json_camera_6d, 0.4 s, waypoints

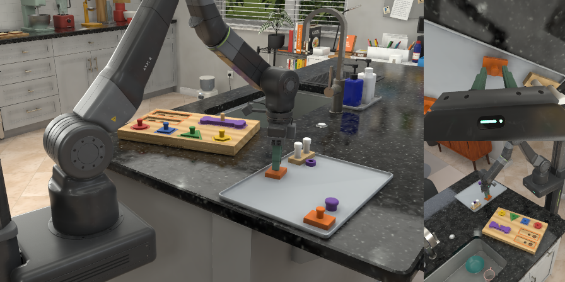R 178 60 1233, 0 94 35, 24 -34 91, 34. Base. Camera 531, -1 -94 -35
{"arm": {"position": [0.178, 0.060, 1.233], "rotation": [-0.970, -0.081, 0.228, 0.242, -0.341, 0.908], "gripper": 0.034}, "base": [0.000, 0.000, 0.000]}

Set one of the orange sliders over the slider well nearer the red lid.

{"arm": {"position": [0.178, 0.065, 1.236], "rotation": [-0.970, -0.079, 0.228, 0.242, -0.342, 0.908], "gripper": 0.034}, "base": [0.000, 0.000, 0.000]}
